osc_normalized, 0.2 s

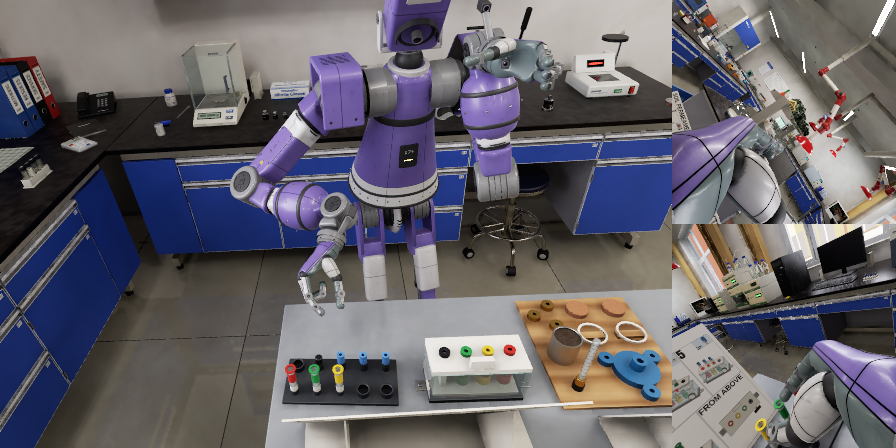R 450 -309 1020, 80 17 -57, 21 -98 0, 14, tips 15 26 125, 15 67 126, 6 43 74, -10 40 66. L 456 3 1467, 68 -73 7, -73 -68 -4, 96, tips 15 12 123, 21 -106 124, 4 -106 125, -13 -107 122. Base. Camera 1079 -380 1670, -81 13 -58, 20 98 -7

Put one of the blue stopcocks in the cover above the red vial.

[0.001, -0.001, -0.191, 0.000, 0.000, 0.000, 0.70, 0.000, 0.000, 0.000, 0.000, 0.000, 0.000, 0.000, 0.000, 0.000, 0.000, 0.000, 0.000, 0.000, 0.000, 0.000, 0.000, 0.000, 0.000, -1.00, 0.000, 0.000, 0.000, 0.000, 0.000, 0.000, 0.000, 0.000, 0.000, 0.000, 0.000, 0.000, 0.000, 0.000, 0.000]
